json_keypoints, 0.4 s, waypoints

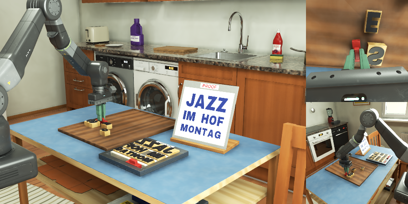R 619 115 34, 1 0 -100, -99 -16 -1, 12. Base. Camera -381 -1232 530, 68 69 -25, 71 -71 -1
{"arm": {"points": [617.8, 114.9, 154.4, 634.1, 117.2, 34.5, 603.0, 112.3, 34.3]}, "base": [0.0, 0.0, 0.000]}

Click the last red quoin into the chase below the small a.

{"arm": {"points": [619.0, 114.9, 157.4, 633.1, 117.1, 37.5, 605.5, 112.8, 37.4]}, "base": [-0.2, -0.2, 0.000]}
